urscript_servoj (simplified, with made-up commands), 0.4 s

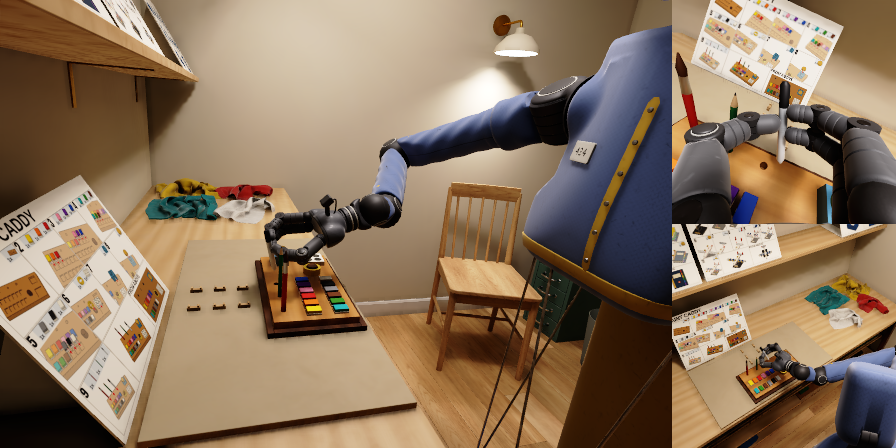R joints 55 59 -91 131 30 -51 129, 758 -156 929, 92 28 -28, 36 -89 28, 5, tips 0 -15 159, 15 12 160, -15 12 160. Torso joints 659. Base. Camera 740 646 1237, -15 -94 -30, -99 13 8
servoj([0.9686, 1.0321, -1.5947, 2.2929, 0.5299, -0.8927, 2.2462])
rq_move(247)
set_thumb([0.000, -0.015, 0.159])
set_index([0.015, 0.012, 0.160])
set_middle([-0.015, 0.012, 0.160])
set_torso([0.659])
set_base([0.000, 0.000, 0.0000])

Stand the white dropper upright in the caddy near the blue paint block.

servoj([0.9398, 1.0565, -1.5886, 2.2755, 0.5278, -0.7759, 2.5203])
rq_move(255)
set_thumb([0.000, -0.013, 0.158])
set_index([0.015, 0.009, 0.159])
set_middle([-0.015, 0.009, 0.158])
set_base([0.000, 0.000, 0.0004])
